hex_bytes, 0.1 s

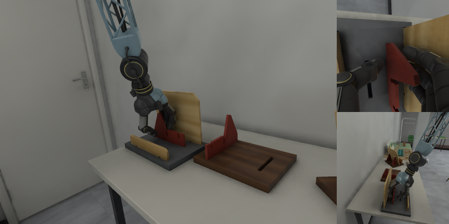R -62 251 727, 14 90 42, 75 -38 54, 32, tips 0 -29 176, 30 26 178, 0 26 178, -30 26 178. Camera 1104, -3 26 97, 99 10 0

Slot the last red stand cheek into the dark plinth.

800800800800800800CE580084E8018007D38008007DE8008007D4801
